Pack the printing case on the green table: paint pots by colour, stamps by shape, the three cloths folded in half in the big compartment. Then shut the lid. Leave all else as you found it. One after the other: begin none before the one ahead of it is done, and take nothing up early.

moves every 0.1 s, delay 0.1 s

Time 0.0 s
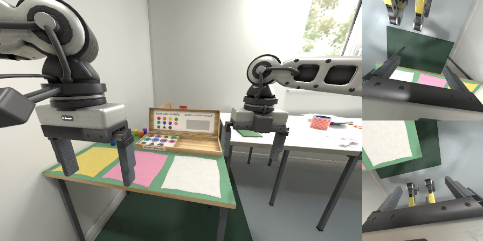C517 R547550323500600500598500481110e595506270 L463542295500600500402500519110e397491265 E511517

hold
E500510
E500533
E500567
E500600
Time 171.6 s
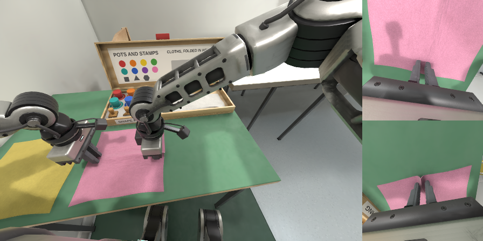C547 R479597299495600500509500400005e545508299 L430597296505600501509500400004e371532251 E504547

L500502500500500500495
hold
L500503500
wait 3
R500504500 L500502500
hold
hold
R501503500 L500503500
hold
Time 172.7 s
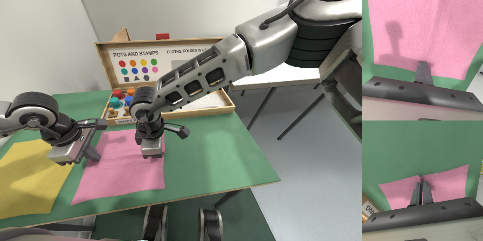C547 R479597299495600500509500400005e545508299 L430597296505600501509501400000e371532251 E504547

hold
hold
R500504500 L500502500
hold
hold
R501503500 L500503500
hold
hold
hold
R500504500 L500502500
hold
L500503500
R501503500
hold
hold
hold
R500504500 L500502500
hold
hold
R501503500 L500503500
hold
hold
hold
R500504500
L500502500
hold
R501503500 L500503500
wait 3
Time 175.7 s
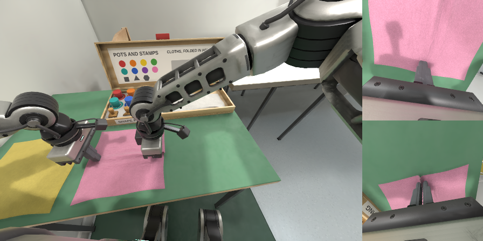C547 R479597299495600500509500400005e545508299 L430597296505600501509501400000e371532251 E504547

hold
L500502500
hold
hold
L500503500
hold
R500504500
hold
hold
R501503500 L500502500
hold
hold
hold
R500503500500500500497
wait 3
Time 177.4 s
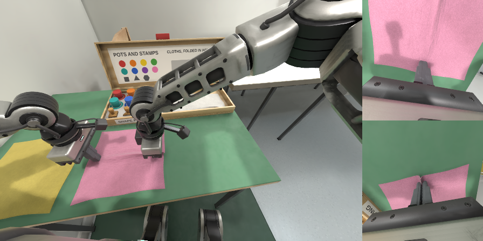C547 R479597299495600500509500400003e545508299 L430597296505600501509501400000e371532251 E504547

L500503500
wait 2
L500500500
L500498500
L500497500
L500496500500500500540
L500498500500500500540
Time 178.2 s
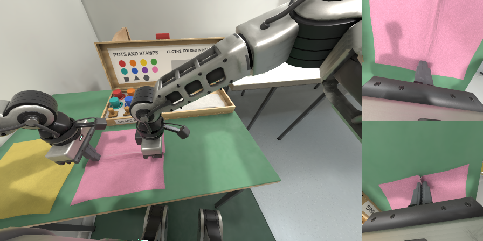C547 R479597299495600500509500400003e545508299 L430596295505600501509500400000e371532251 E504547

L499499500500500500540
L499500500500500500540
L500500501500500500540
L500501501500500500533
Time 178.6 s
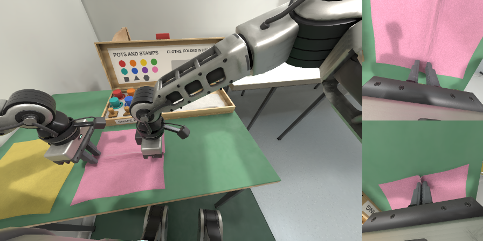C547 R479597299495600500509500400003e545508299 L430595296505600501509501400040e371532250 E504547

hold
hold
L500500500
hold
hold
L500500500500500500494
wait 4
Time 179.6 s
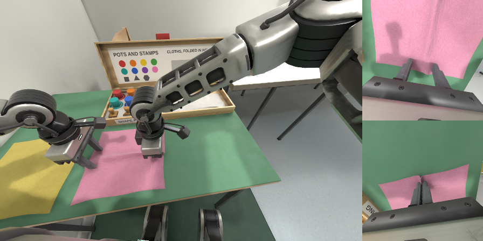C547 R479597299495600500509500400003e545508299 L430595296505600501509501400050e371532250 E504547

hold
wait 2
L500501500
L500502500
L500504500
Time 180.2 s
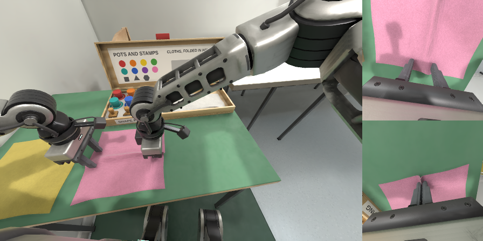C547 R479597299495600500509500400003e545508299 L430596296505600501509501400044e371532250 E504547

L500504500
L500503500
hold
hold
L500501500499500500494
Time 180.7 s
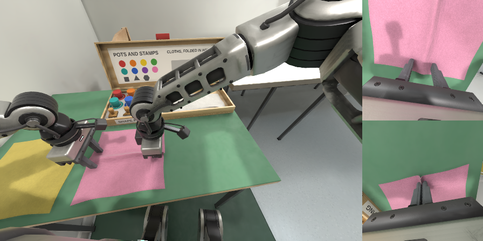C547 R479597299495600500509500400003e545508299 L430597296505600501509501400044e371532251 E504547

hold
hold
L501502500500500499497
hold
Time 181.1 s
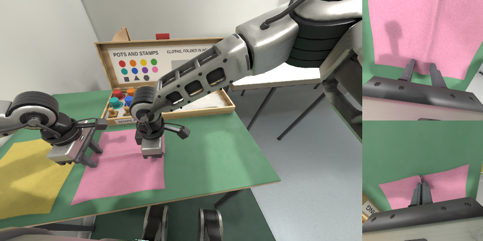C547 R479597299495600500509500400003e545508299 L430597296505600500509500400036e371532251 E504547

hold
L500502500500500500496
hold
L500502500500500500494
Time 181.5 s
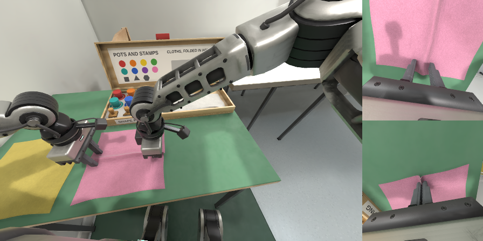C547 R479597299495600500509500400003e545508299 L430597296505600501509500400033e371532251 E504547

hold
L500503500500500500493
hold
L500502500500500500492
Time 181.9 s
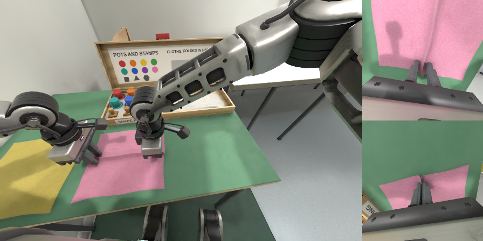C547 R479597299495600500509500400003e545508299 L430597296505600501509501400021e371532251 E504547

hold
L500502500500500499493
L500502500499500499493
hold
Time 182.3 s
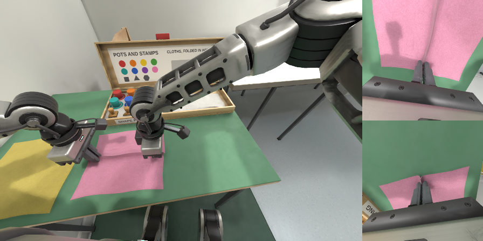C547 R479597299495600500509500400003e545508299 L430597296505600501509500400005e371532251 E504547

L500503500
hold
L500502500
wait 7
L500503500
hold
L500502500
hold
hold
hold
hold
hold
L500503500
hold
L500502500
hold
hold
hold
hold
hold
L500503500
hold
L500502500
hold
hold
hold
hold
hold
L500503500
hold
L500502500
hold
hold
hold
hold
hold
L500503500
hold
L500502500
hold
hold
hold
hold
hold
hold
L500503500500500500497
hold
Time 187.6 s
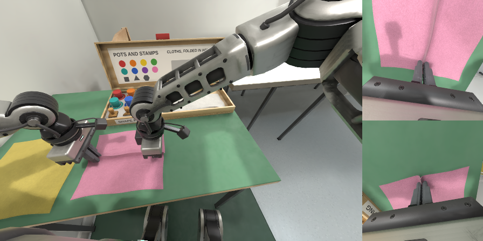C547 R479597299495600500509500400003e545508299 L430597296505600500509500400005e371532251 E504547

hold
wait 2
R501500499 L500499500
R501496499 L500495500500501500500
R500490499 L500490501
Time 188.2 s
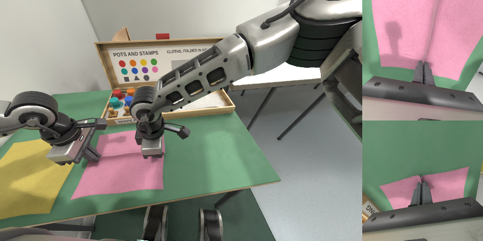C547 R479597299495600500509500400003e545507298 L430596295505600500509500400003e371532251 E504547

R500485500 L500485500
R500481500 L500481500
R500478500 L499478500
R500476500 L499476500500501500500
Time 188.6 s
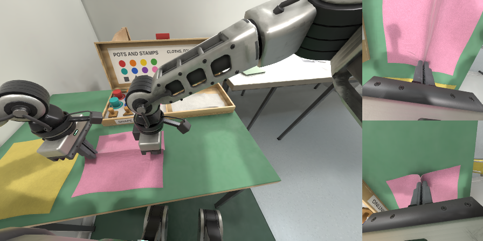C547 R479588299495600500509500400003e548503297 L430588295505600500508500400003e371531250 E504547

R501476501500501499500 L500476501
R501476501 L501477501
R500476502 L501477501
R501477502 L501477502
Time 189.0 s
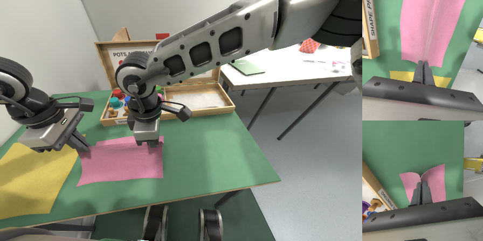C547 R479578299496600500508500400003e550499296 L430578296505600501508500400003e371530250 E504547

R502477502 L501477502
R502477502 L502476503
R502476503 L502476503
R502476504 L502477503
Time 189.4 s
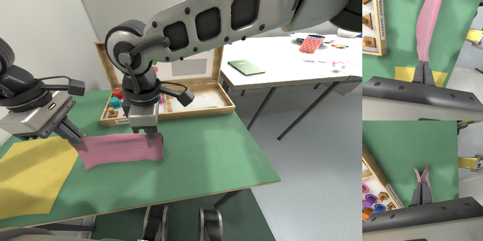C547 R480568300496600500508500400003e552495294 L431568297505600501508500400003e372528254 E504547

R502477503 L503478503
R502480502 L502480503
R502484502 L502483502
R501488502e502494496 L501488502
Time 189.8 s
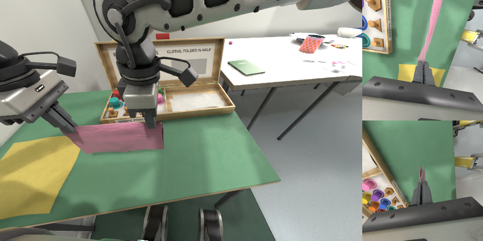C547 R481560301496600500508500400003e554493292 L431560298505600501508500400003e373526257 E504547

R501491502e501495497 L501492501
Re501498499 L500496501
R500499500
L500500500
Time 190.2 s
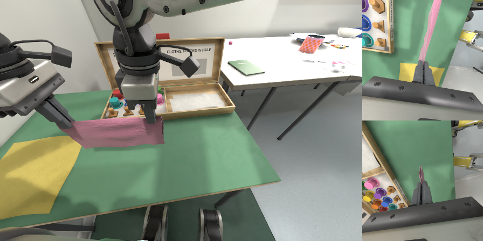C547 R481557302496600500508500400003e554491291 L432557298505600500508500400003e373525258 E504547

hold
hold
hold
R504500502 L504500502
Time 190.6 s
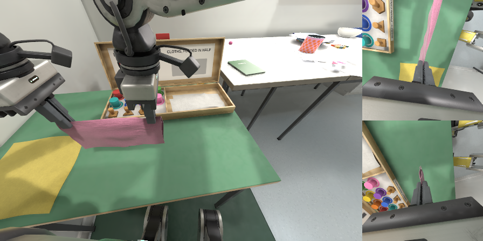C547 R481557302496600500508500400003e554491291 L432557298505600500508500400003e373525258 E504547

R508500504 L508500504
R513499507 L513499506
R517499509500499500500 L517499508501499500500e507490516
R522499512501499501500 L522498510e510488521
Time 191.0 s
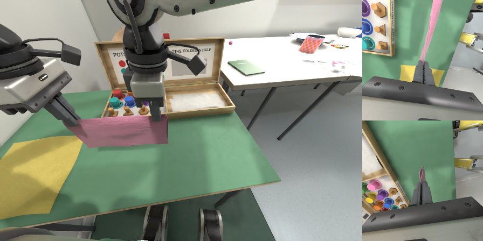C547 R486557305496600500509500400003e559491292 L437556301505600501508500400003e375523264 E504547

R525498514 L526498512502499500500
R526498515501499500500 L527498512
R527498514 L527498513501499500500
R527498514501499500500 L527498513501499500500
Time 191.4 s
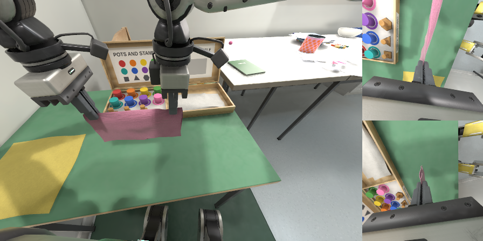C547 R497556310495600501510502401003e569493291 L448555306505600503509502400003e382518275 E504547

R527498515502499500500e522500494 L528499513502499500500
R527499515e521500494 L528499512502499500500
R526498514501499500500 L527498512
R527499514501499500500 L527498513501499499500
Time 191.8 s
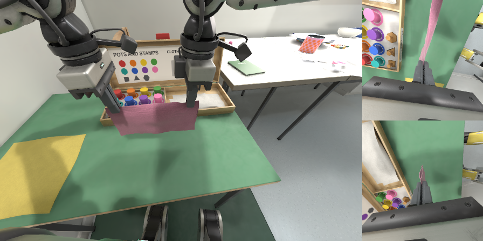C547 R509555317494600503511504401003e579494289 L460555311504600505511504401003e391515286 E504547

R527498515501499500500 L527498513501499499500
R526498515502499500500 L527498513502499500500
R526498515502499500500 L527498514502499500500
R525499516502499500500 L525499515502499500500
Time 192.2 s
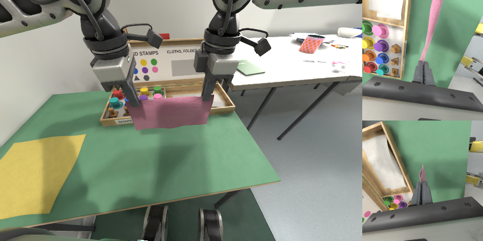C547 R519555322494600505513506401003e585496287 L470554316504600506512506401003e398513292 E504547

R524499518502499500500 L524499517503499500500
R523499519503499500500 L523499519504499500500
R522499521504500501500 L522498520504499500500
R520499523504500501500 L520499522504500501500
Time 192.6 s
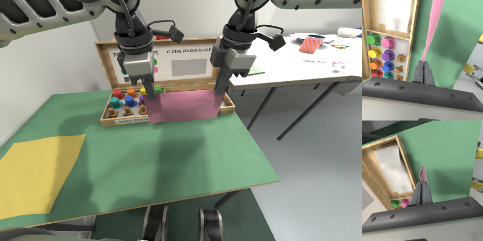C547 R530554331493599509514510401003e593499284 L481554325504599511514510402003e410511300 E504547

R519499524504500501500e506502497 L519499524505500501500
R518500525505500500500 L518500525505500501500
R518499525506500500500 L517499525506500500500
R516500526506500501500 L515500526506500500500e517496505
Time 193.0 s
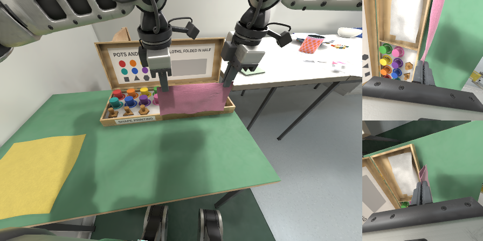C547 R538554342493598516514517402003e595500283 L489553335503598518514517402003e420510304 E504547

R513500527506500501500 L512500527506500501500
R510501528506500501500 L509500528506500501500
R506501529506500501500 L506500528507500501500
R503501530507500501500 L503501529507500501500
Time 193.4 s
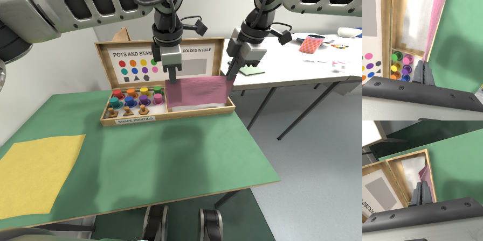C547 R543554353491597524513525404003e594503285 L493553347501596526513526404003e426510306 E504547

R501501531507500501500 L501501531507500500500
R499501532507500501500 L499502532507500500500
R498501532508500501500 L498502532507500501500
R498502532508500500500 L498502531507500501500
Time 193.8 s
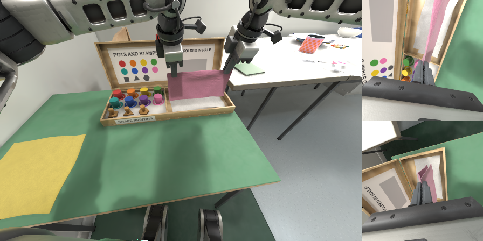C547 R543554365489594532513533407002e591505288 L494554358501594534513534407003e429511307 E504547

R498502531507500501500 L498501531508500501500
R497503531507500501500 L497503531508500501500
R497504531507500501500 L497504530507500501500
R497506530507500501500 L497506529506500501500
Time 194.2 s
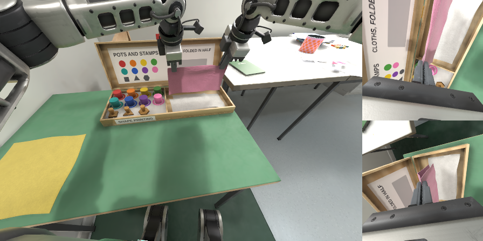C547 R542556379489590542513543411002e585508293 L493555372499590544513544411003e433512308 E504547

R497507528507501501500 L497507528506500501500
R498509524506501501500 L498509524506500501500
R498510519504500500500 L498510518505500500500
R498509513503500500500 L498509513503500500500
